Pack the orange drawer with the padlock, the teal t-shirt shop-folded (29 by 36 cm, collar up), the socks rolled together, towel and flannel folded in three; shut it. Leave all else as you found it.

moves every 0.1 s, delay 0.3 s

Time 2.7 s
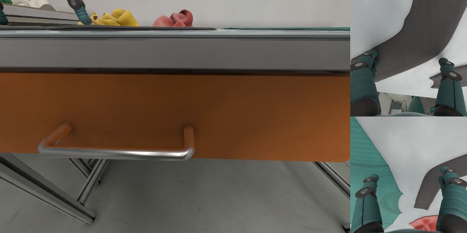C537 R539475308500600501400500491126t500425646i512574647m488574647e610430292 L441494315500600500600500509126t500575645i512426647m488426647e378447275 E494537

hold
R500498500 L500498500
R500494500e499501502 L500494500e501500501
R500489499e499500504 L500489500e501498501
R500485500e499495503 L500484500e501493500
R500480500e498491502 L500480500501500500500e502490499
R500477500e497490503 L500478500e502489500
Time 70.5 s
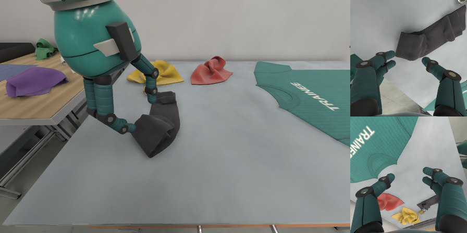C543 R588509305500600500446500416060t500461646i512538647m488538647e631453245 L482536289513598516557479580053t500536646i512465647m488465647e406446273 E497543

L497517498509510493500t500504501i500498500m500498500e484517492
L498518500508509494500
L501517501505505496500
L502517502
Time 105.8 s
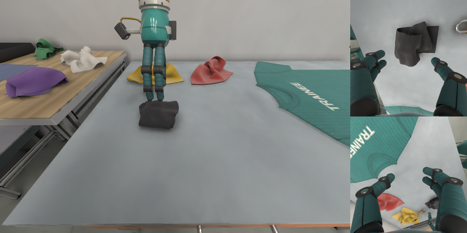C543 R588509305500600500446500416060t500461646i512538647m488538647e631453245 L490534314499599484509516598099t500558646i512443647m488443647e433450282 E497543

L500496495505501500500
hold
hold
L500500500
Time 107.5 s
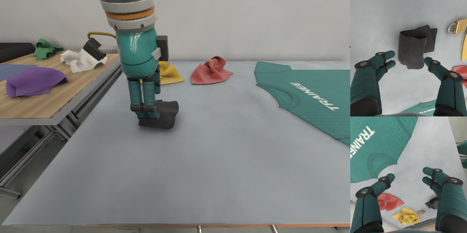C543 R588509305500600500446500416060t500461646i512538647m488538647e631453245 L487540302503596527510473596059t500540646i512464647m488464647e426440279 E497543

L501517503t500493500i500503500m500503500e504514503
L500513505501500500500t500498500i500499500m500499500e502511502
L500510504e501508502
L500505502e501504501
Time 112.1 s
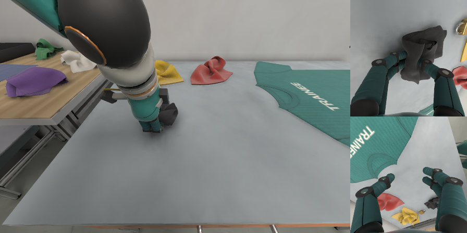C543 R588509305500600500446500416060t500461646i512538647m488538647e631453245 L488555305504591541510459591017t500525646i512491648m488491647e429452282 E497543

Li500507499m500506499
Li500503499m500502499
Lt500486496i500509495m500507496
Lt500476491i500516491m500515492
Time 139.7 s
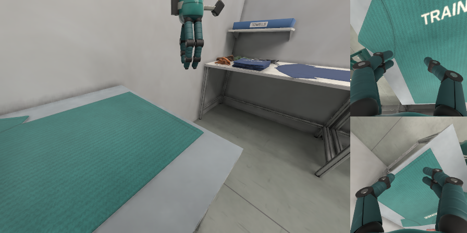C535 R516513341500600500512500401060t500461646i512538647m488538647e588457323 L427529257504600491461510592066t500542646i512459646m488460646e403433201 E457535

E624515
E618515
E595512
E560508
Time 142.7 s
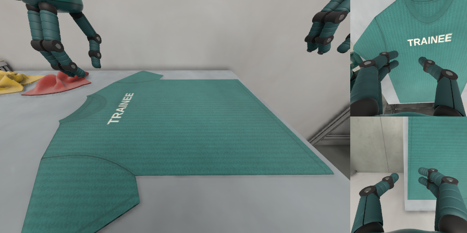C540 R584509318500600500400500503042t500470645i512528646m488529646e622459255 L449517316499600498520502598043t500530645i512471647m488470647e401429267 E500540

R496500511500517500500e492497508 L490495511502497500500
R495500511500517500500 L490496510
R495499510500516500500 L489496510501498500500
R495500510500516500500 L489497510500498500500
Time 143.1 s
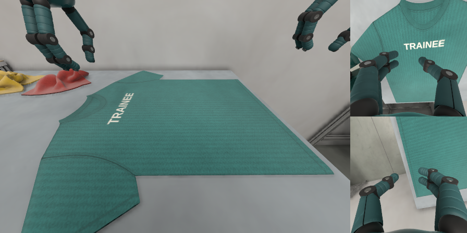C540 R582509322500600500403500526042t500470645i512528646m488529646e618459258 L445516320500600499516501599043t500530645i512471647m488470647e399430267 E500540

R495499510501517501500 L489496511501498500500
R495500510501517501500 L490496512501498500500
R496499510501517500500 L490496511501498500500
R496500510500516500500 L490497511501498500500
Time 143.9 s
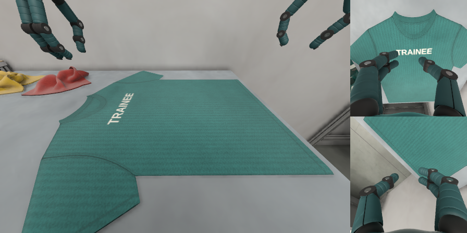C540 R578508331499600501429499570042t500470645i512528646m488529646e611460265 L435513329500600502509498600043t500530645i512471647m488470647e398432267 E500540

R495500510501517500500 L490497511501498500500
R495500510500516500500 L490497512501498500500e504500503
R495499510500516501500 L490497512501498500500
R496500510501517500500 L490497512
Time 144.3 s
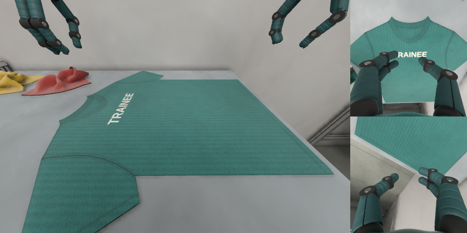C540 R576508336499600503449497586042t500470645i512528646m488529646e608460268 L431511334500600503506497600043t500530645i512471647m488470647e399433268 E500540

R496500510501517500500 L490497511501498500500
R495500510501516500500 L491497511
R495500509500515501500 L491497511501498500500
R496500508500514501500 L492498510
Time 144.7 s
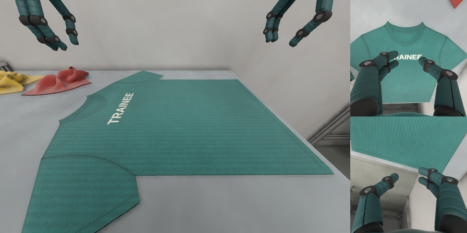C540 R574508340500600504473496596042t500470645i512528646m488529646e604460271 L426509340500600504504496600043t500530645i512471647m488470647e400434269 E500540

R497500506501511500500 L494499508500499500500
R498500505501508500500 L496499505500499500500
R499500503500504500500 L498499502
hold
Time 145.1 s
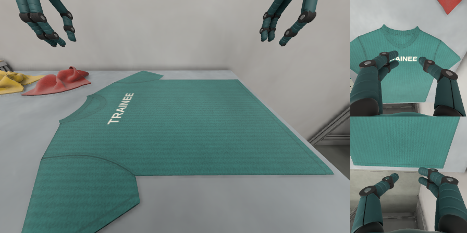C540 R572508344499600505495495600042t500470645i512528646m488529646e600461273 L423508344500600505501495600043t500530645i512471647m488470647e402436271 E500540

hold
hold
R500504500 L500504501
R500512500499500500500e504512504 L500512501499500501500e495510505
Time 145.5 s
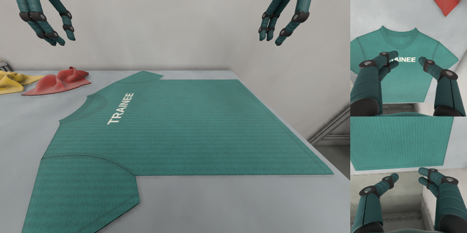C540 R572508345500600505500495600042t500470645i512528646m488529646e599461274 L422508345500600505501495600043t500530645i512471647m488470647e402436271 E500540

R500521500498500500500e508525508 L500521500498500501500e488519508
R501528500498500500500e512536510 L499527500e482526509
R501523501500500500500e512536509 L499522502500500500500e481526506
R501523499e510536507 L500523500e483528505
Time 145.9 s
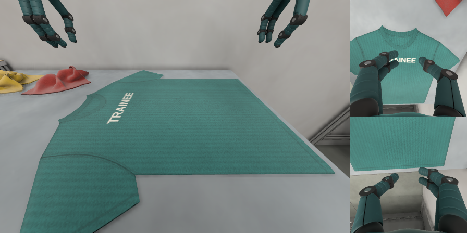C540 R572512345500600502500498600042t500470645i512528646m488529646e600462276 L422512345499600502501498600043t500530645i512471647m488470647e400436274 E500540

R500519499500500500500e508531507 L500518499e486526503
R500515500e507527507 L500515500e487524502
R500517500e506529506 L500517500e488527502
R500519500e505530505 L499519500500500500500e489529502
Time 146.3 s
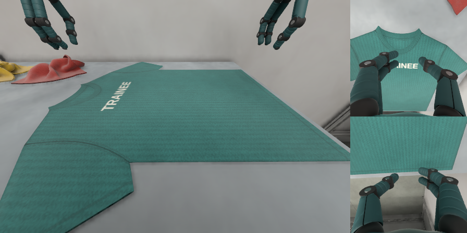C540 R572510346500600502500498600042t500470645i512528646m488529646e605467280 L422510346500600502501498600043t500530645i512471647m488470647e393437277 E500540

R500517500501500500500e504528505 L499517500501500500500e490528501
R500517500e503528504 L500517499e492528501
R500516500e502526504 L500515500e493526501
R500515500e502524504 L500515501501500500500e494526501
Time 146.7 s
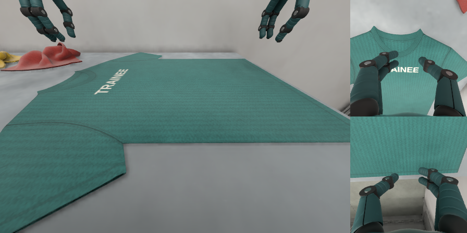C540 R572506347500600503500497600042t500470645i512528646m488529646e608468283 L422506347500600503501497600043t500530645i512471647m488470647e388438279 E500540

R500518500e502527503 L499518501e494529501
R500520500501500500500e501529503 L500520499e494531502
R500517501e500526503 L499518500e495529501
R500516500e500524503 L500516500e496527501
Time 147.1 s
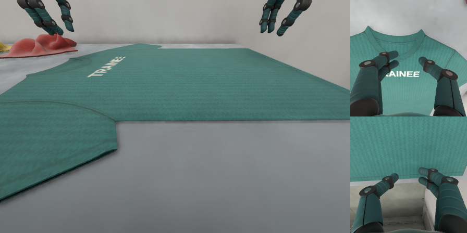C540 R572503348500600503500497600042t500470645i512528646m488529646e608469286 L422503349500600504500496600043t500530645i512471647m488470647e385439281 E500540

R500515500e499524503 L500515500501500500500e496528501
R500511500e499522504 L500511500e496526501
R500505500501500500500e498514503 Le498518501
R500501500e499506501
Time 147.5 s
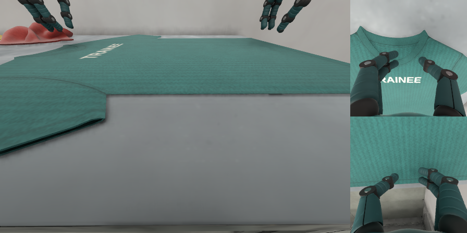C540 R572501350500600504500496600042t500470645i512528646m488529646e608471289 L422501350500600504500496600043t500530645i512471647m488470647e383443282 E500540

L500500500
hold
hold
R501502504 L500502505
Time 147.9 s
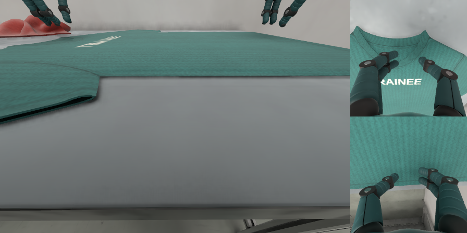C540 R572498350500600505500495600042t500470645i512528646m488529646e608471290 L422499350500600505500495600043t500530645i512471647m488470647e383444283 E500540

R502503510499500500500e497494503 L500502510
R503503516e495488506 L500503516499500500500
R504503521499500500500e492486508 L500504521
R505504524499500500500e489485510 L499504524499500500500
R505504526499500500500e485484513 L499504526499500500500
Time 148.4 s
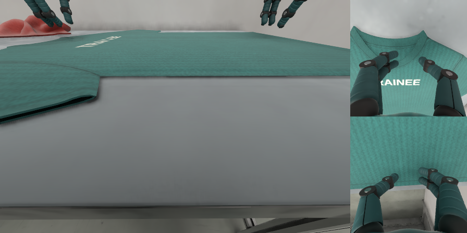C540 R573499354500600504500496600042t500470645i512528646m488529646e607469291 L422499354500600504500496600043t500530645i512471647m488470647e386445286 E500540

R505504527499500500500e482485513 L500504527499500500500
R505504527499500500500e478488513 L500504527499500500500
R505503525499500500500 L500504525499500501500
R504504522 L500504522499500501500
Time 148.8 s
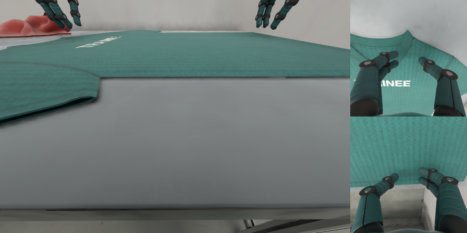C540 R575501363500600502500498600042t500470645i512528646m488529646e600462297 L422501364500600502500498600043t500530645i512471647m488470647e395447294 E500540

R503503517500500499500 L499503517
R502502512 L499502512500500500500
R501501506 L500501507
R501500502500500500500
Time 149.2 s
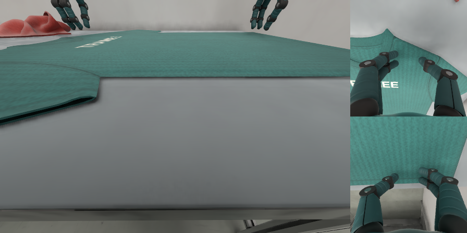C540 R577502374499600500500500600042t500470645i512528646m488529646e589458302 L422502374500600500500500600043t500530645i512471647m488470647e407449301 E500540

hold
hold
hold
hold
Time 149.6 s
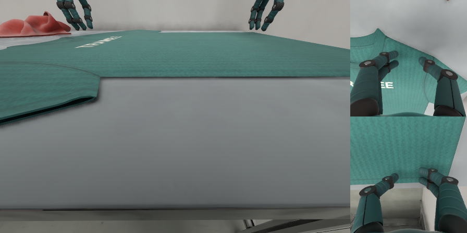C540 R578503376500600500500500600042t500470645i512528646m488529646e586457303 L422502377500600500501500600043t500530645i512471647m488470647e410449303 E500540

R500504499t500495500i500505500m500505500 L501504499t500505500i500496500m500496500
R500506498 L503507498
R500507498t500496500 L504507498t500504500
R500506498 L504506498
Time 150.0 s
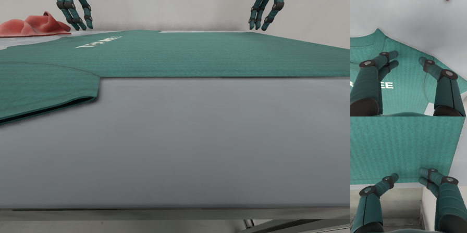C540 R578503376500600500500500600042t500470645i512528646m488529646e587457303 L422503377500600500500500600043t500530645i512470647m488470647e409449302 E500540

R500504499 L502504498500499499500
L501502499
hold
hold
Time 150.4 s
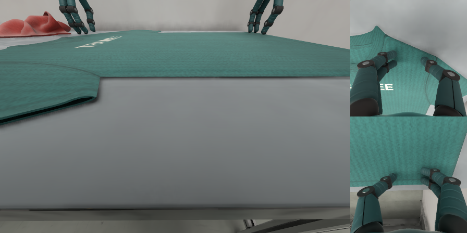C540 R578506375500600500500500600051t500465645i512533646m488534646e588459303 L423506375500600500500500600051t500535645i512467647m488467647e408450302 E500540

hold
R500502500 L500501500
R500504500 L500503500
R500504500 L500504500
R500504500 L500504500
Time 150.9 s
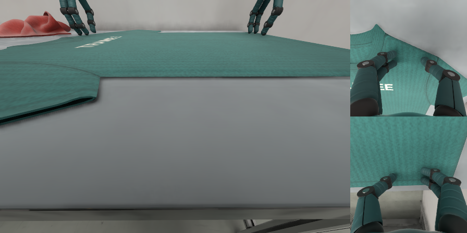C540 R578506375500600500500500600051t500465645i512533646m488534646e588459303 L423506375500600500500500600051t500535645i512467647m488467647e408451302 E500540

R500505500 L500504500
R500505500500500499500i500501501 L500504501
Rm500500501 L500505501i500499500
Lm500499500
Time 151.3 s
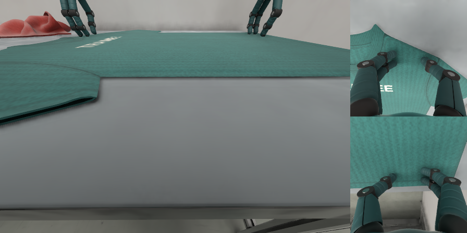C540 R578507375500600500500500600051t500465645i512533646m488534646e588460303 L423507375501600500500500600051t500535645i512467647m488467647e408451302 E500540

Ri500502501 L500504501i500499500
Li500498500
hold
Lm500498500
L500504501
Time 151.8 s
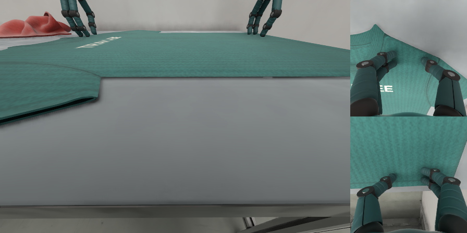C540 R578507375501600501500499600051t500465645i512533647m488533647e589460303 L423507376501600500500500600051t500535645i512466646m488466646e408451302 E500540

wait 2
Rt500505500i500495500m500495500 Lt500495500i500504501m500504500
L500505500
Ri500495500 Lt500495500m500504500
Rt500505500i500495500m500495500 L500504501t500495500i500505500m500505500
Rt500505500i500495500m500495500 Lt500495500
Rt500505500i500495500 Lt500495500i500505500m500504500
Rt500505500i500495500m500495500 Lt500495500m500504500
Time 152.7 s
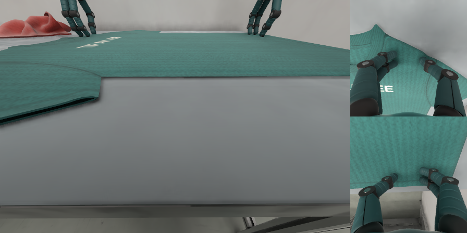C540 R577507376501600501500499600043t500469645i512529647m488529646e589460303 L423507375500600500500500600043t500530646i512469646m488470646e408451302 E500540

Rt500505500i500495500m500495500 Lt500495500i500504500m500504500
R500506500t500505500i500495500 L499505501t500495500i500504500m500504500
Rt500505500i500495500m500496500 Lt500500501m500504500
R500505500t500505500i500496500m500496500 Lt500501500i500504501m500504501
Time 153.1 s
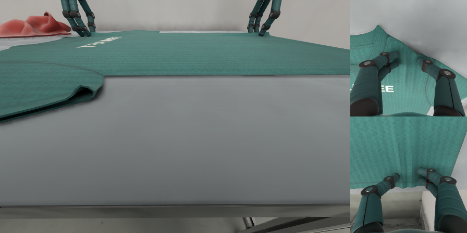C540 R577507375501600501500499600032t500475645i512524646m488524646e589460303 L424507376501600500500500600034t500524645i512473646m488474646e408451302 E500540

Rt500505500i500496500m500496500 Lt500502500m500504501
Rt500505500i500496500m500496500 Li500504501m500504500
Rt500505500i500496500 L499504501i500504500m500505500
Rt500505500i500496500m500497500 Li500504500m500505500
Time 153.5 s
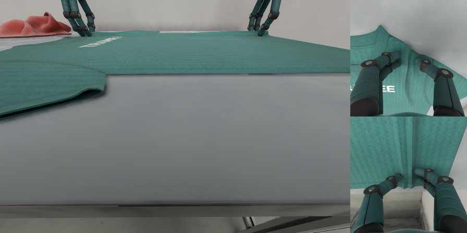C540 R577507375501600501500499600023t500480645i512519646m488520646e588460303 L423507376501600500500500600029t500523645i512477646m488477647e408451302 E500540

Rt500505500i500496501m500497501 Li500504500m500505500
Rt500505500i500496501m500497501 Li500504500m500505500
Rt500505500i500496500m500496500 Li500504501m500505500
R501506500t500505500i500495500m500495500 L500505501i500504501m500505500
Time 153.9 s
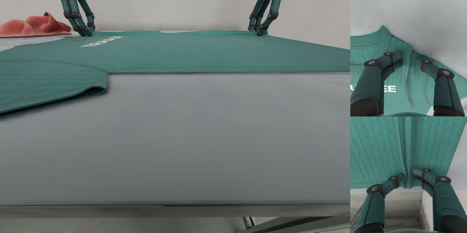C540 R577507375501600500500500600014t500485645i512515646m488517646e588460303 L423507375501600500500500600025t500523645i512481646m488482647e408451302 E500540

Rt500505500i500495500 Li500504500m500505500
R501505500t500505500i500495500m500496500 Li500504500m500505500
Rt500505500i500494500m500495500 Li500504500m500505500
Rt500500499 L499504501m500505500
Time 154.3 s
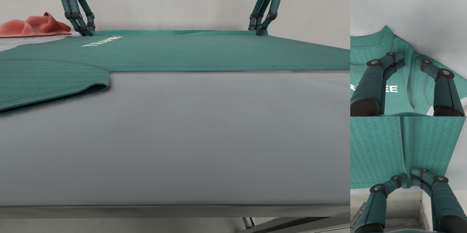C540 R577507375501600501500499600007t500489646i512512647m488513646e589460303 L423507376501600500500500600021t500524645i512486646m488486646e408451302 E500540

Rt500500499i500499499m500495500 Li500503501m500504500
Rm500494500 Li500503501m500504500
R501505500m500494500 L500505501i500503501m500504500
Rt500501500m500494500 Li500504500m500504500
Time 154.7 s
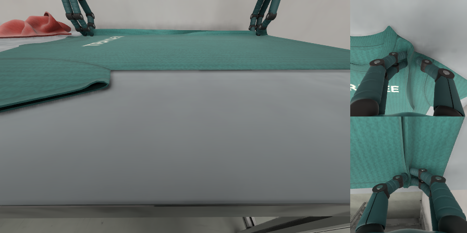C540 R577506375500600501500499600003t500490646i512509647m488510647e589460303 L423507376501600500500500600016t500524645i512490646m488492646e408451302 E500540

Rm500499500 L499504501i500504500m500504500
Rt500512495i500491497m500492496 Li500503501m500504500
Rt500522489i500484493m500485492 L499505501i500503501m500504500
Rt500527484i500479490m500479489 Li500503501
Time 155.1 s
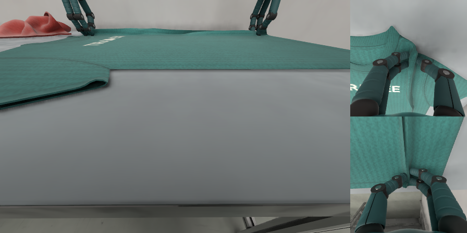C540 R577506375501600501500499600002t500489646i512510646m488506647e588460303 L423507376501600501500499600011t500523645i512495646m488496646e408451302 E500540

L500504501t500490497i500505497m500506497
R501505501 Lt500479492i500512493m500513493
Lt500472487i500517489m500518489
R501505500 L499504500t500476489i500516491
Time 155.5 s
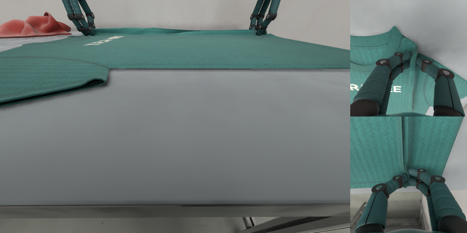C540 R577507375501600501500499600000t500491645i512507646m488505646e588460303 L423507376501600501500499600007t500523645i512499646m488499646e408451302 E500540

hold
L499504500499500501500
hold
L499505500
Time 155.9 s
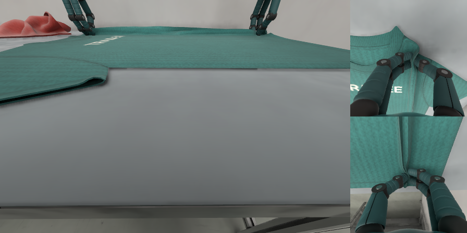C540 R577507375501600500500500600000t500491645i512506646m488505646e588460303 L423508376501600501500499600000t500518644i512501644m488502645e408452302 E500540

hold
hold
hold
hold
hold
hold
L499504500
hold
L499505500
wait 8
R501504500500500500500 L499502500500500500500
R501501500501500500500 L499500500501500500500
R501498500503500501500 L499496500502500500500
R501494500504500501500 L499492499503500500500
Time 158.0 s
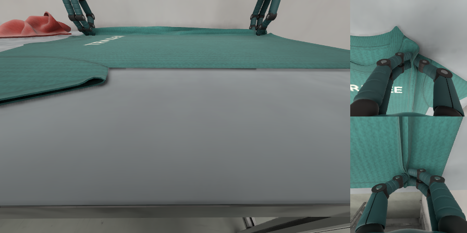C540 R577507375501600501500499600000t500491645i512506646m488505646e589460303 L423508376500600501500499600000t500518644i512501644m488502645e408451302 E500540

R501490499504500500500 L499488499505500500500m500517490
R501488499505500500500 L499487499505500500500
R501488499505500500500 L499487499505500500500
R501489500505500500500 L500488500505500500500
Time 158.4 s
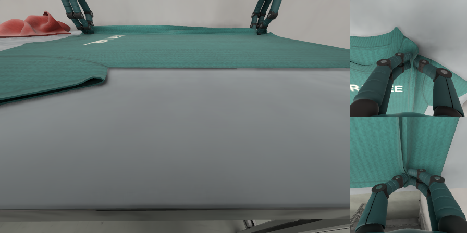C540 R578504375500600506500494600000t500491645i512506645m488505646e593461300 L423505375500600506500494600000t500517644i512501644m488502645e403450299 E500540

R500489500505500501500 L500488500505500500500
R501489499504500501500 L499488499505500500500
R501489499504500500500 L499488499505500500500
R501489500505500500500 L499489500504500500500
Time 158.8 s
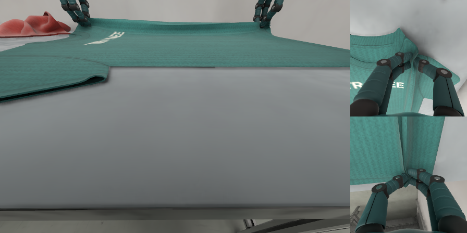C540 R578499375500599514500486599000t500491645i512506645m488505646e598460298 L423499375500599514500486599000t500517644i512501644m488502645e399447297 E500540

R500490500505500500500 L499489500504500500500
R501491500504500500500 L500490499504500500500
R501492500503500500500 L500492499503500500500
R500495500502500500500 L499495500502500500500
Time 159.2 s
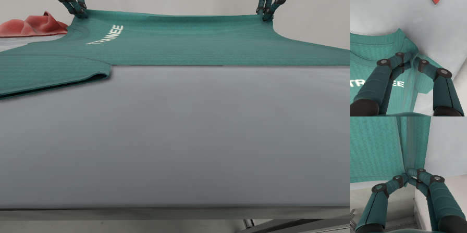C540 R578494375500598521500479598000t500492645i512506645m488505646e601459296 L423494375500598520501480598000t500517644i512501644m488502645e395445294 E500540

R500498500
L500499501
hold
L500500500
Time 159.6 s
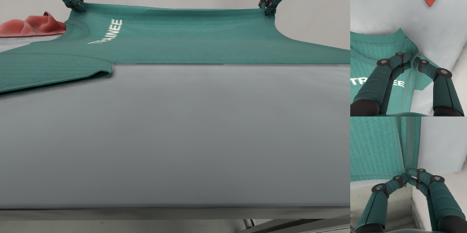C540 R578492375500597524500476597000t500492645i512506645m488505646e603459295 L423492375500597524501476597000t500517644i512501644m488502645e394444293 E500540

hold
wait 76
R500497500502500500500 L500498500503499500500
R500495499505500500500 L500495499505499500500
R501492499507500500500 L499492498507500500500
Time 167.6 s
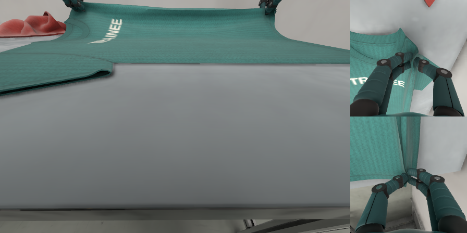C540 R578492375500597524500476597000t500492645i512506645m488505646e603459295 L423491375500597524501476597000t500517644i512501644m488502645e394444293 E500540

R501490499509500501500 L500490499509500500500
R500488499510500501500 L500489499510500500500
R500488498511501500500 L500488498511500500500
R500488499511501500500 L499488498511500500500
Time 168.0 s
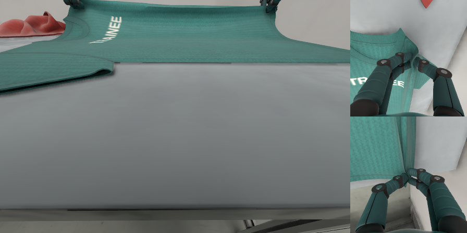C540 R578489375500595532500468595000t500492645i512506645m488505646e607459292 L423489375500595532500468595000t500517644i512501644m488502645e389443289 E500540

R501489499509500500500 L499490499510499500500
R500492499507500500500 L500492500508499500500
R500494500505500500500 L500494500505500500500
R500497500503500500500
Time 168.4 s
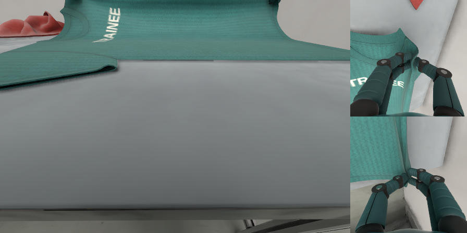C540 R578484375500588547501453588000t500492645i512506645m488505646e613460288 L423484375500588547500453588000t500517644i512501644m488502645e384442283 E500540

L500499500501500500500
hold
hold
hold
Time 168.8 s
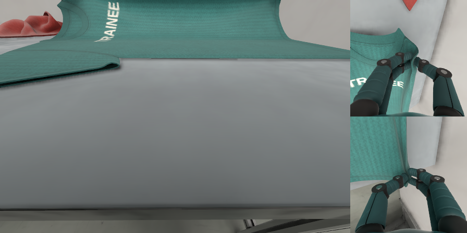C540 R578481375500585553501447585000t500492645i512506645m488505646e614460286 L423482375500585552500448585000t500517644i512501644m488502645e382442282 E500540

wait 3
R500497500 L500497500
R500490500e499495500 L500491500e500497500
R500483500e497491500 L500483499e500494500
R500478500501500500500e496488500 L499478499501500500500e501490500
